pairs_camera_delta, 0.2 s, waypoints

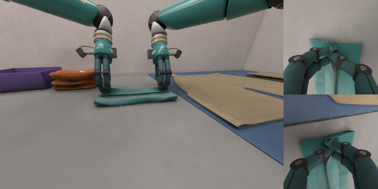R 75 -34 353, 6 100 -1, 13 -2 -99, 0, tips 0 -7 145, 12 9 147, -12 9 147. L -122 -25 320, 6 100 -2, -14 2 99, 0, tips 0 8 144, 12 -11 146, -12 -8 146. Base. Head 3 23. Camera 139, 0 -92 -39

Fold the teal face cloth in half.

R: position x=-1 y=-2 z=-2 rotation rx=+4.4 ry=-0.4 rz=+1.0 grip=+47 thumb thumb_x=+0 thumb_y=-28 thumb_z=+0 index index_x=+0 index_y=+24 index_z=-1 middle middle_x=+0 middle_y=+24 middle_z=-1 | L: position x=+0 y=-2 z=-1 rotation rx=+4.5 ry=-0.2 rz=+0.5 grip=+48 thumb thumb_x=+0 thumb_y=+28 thumb_z=+1 index index_x=+0 index_y=-24 index_z=+0 middle middle_x=+0 middle_y=-25 middle_z=+0 | base forward=+0 left=+0 turn_left=+0.0 | head pan=+0.1 tilt=+0.0
